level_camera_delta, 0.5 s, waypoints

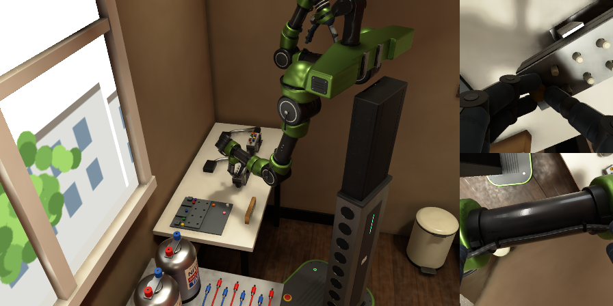R 373 635 1704, 0 100 0, -71 0 71, 126, tips 0 -75 146, 12 74 147, -12 74 147. L -31 1308 1652, -3 100 -2, 80 4 60, 3, tips 0 15 144, 12 -4 145, -12 -6 146. Base. Camera 2261, -3 58 82, 100 5 0

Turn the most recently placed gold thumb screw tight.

R499500500 L500497501500475499507t500504500i500496500m500496500 B500500500
